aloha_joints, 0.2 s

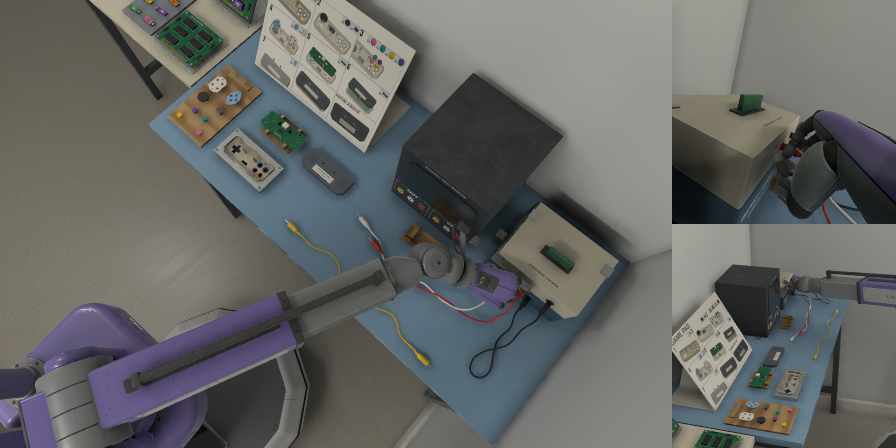R joints 26 80 171 115 39 -78, 739 -449 87, 46 -35 -81, 5 -90 42, 0, tips 19 37 105, 20 57 103, 7 32 69, -8 29 63, -18 31 56. Torso joints 607. Base. Camera 370 -277 1056, 22 21 -95, 64 -77 -2
[0.454, 1.402, 0.171, 2.010, 0.677, -1.360, 0.00, 0.019, 0.037, 0.105, 0.020, 0.057, 0.103, 0.007, 0.032, 0.069, -0.008, 0.029, 0.063, -0.018, 0.031, 0.056, 0.607, 0.000, 0.000, 0.000]

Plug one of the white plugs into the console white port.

[0.456, 1.401, 0.171, 2.008, 0.677, -1.358, 0.00, 0.019, 0.035, 0.106, 0.020, 0.058, 0.104, 0.007, 0.032, 0.069, -0.008, 0.029, 0.062, -0.017, 0.031, 0.056, 0.607, 0.000, 0.000, 0.000]
